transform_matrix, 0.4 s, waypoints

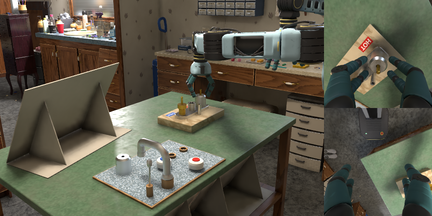R 343 61 1085, 0 0 -100, 0 100 0, 112, tips 19 -66 131, 19 66 131, -19 66 131, -19 -66 131. L 592 272 944, 0 1 -100, -37 -93 -1, 45, tips 18 31 131, 19 -30 131, -19 -30 131, -19 30 131. Base. Camera -618 1008 1356, 86 -40 -32, -43 -90 -3
right matrix: -1.000 0.000 -0.002 0.343 0.000 1.000 -0.002 0.061 0.002 -0.002 -1.000 1.085; gripper: 0.112; thumb: 0.019 -0.066 0.131; index: 0.019 0.066 0.131; middle: -0.019 0.066 0.131; ring: -0.019 -0.066 0.131
left matrix: 0.927 -0.375 0.001 0.592 -0.375 -0.927 0.005 0.272 -0.001 -0.005 -1.000 0.944; gripper: 0.045; thumb: 0.018 0.031 0.131; index: 0.019 -0.030 0.131; middle: -0.019 -0.030 0.131; ring: -0.019 0.030 0.131
base: 0.000 0.000 0.000

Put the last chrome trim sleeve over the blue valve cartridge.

right matrix: -1.000 0.000 -0.003 0.343 0.000 1.000 -0.001 0.060 0.003 -0.001 -1.000 1.085
left matrix: 0.946 -0.324 0.002 0.557 -0.324 -0.946 0.006 0.321 0.000 -0.006 -1.000 0.992; gripper: 0.046; thumb: 0.018 0.032 0.131; index: 0.019 -0.031 0.131; middle: -0.019 -0.032 0.131; ring: -0.019 0.032 0.131
